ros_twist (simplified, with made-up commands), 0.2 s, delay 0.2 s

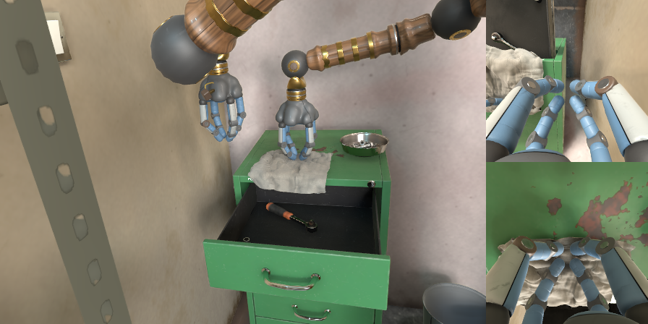R 747 56 867, 0 1 -100, -99 -11 0, 23, tips 0 -21 177, 21 0 177, -1 21 177, -20 1 177. L 778 284 975, -1 0 -100, -10 100 0, 21, tips 0 20 179, 20 0 179, 0 -20 179, -20 0 179. Camera -195 620 1297, 86 -34 -38, -40 -91 -10

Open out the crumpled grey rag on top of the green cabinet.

right_twist: {linear: {x: 0.063, y: -0.050, z: 0.002}, angular: {x: 0.00, y: 0.00, z: 0.00}}
right_gripper: {position: 0.026}
right_thumb: {thumb_x: 0.000, thumb_y: 0.000, thumb_z: 0.000}
right_index: {index_x: 0.000, index_y: 0.000, index_z: 0.000}
right_middle: {middle_x: 0.000, middle_y: 0.000, middle_z: 0.000}
right_ring: {ring_x: 0.000, ring_y: 0.000, ring_z: 0.000}
left_twist: {linear: {x: 0.000, y: 0.000, z: 0.000}, angular: {x: 0.00, y: 0.00, z: 0.00}}
left_gripper: {position: 0.020}
left_thumb: {thumb_x: 0.000, thumb_y: 0.000, thumb_z: 0.000}
left_index: {index_x: 0.000, index_y: 0.000, index_z: 0.000}
left_middle: {middle_x: 0.000, middle_y: 0.000, middle_z: 0.000}
left_ring: {ring_x: 0.000, ring_y: 0.000, ring_z: 0.000}
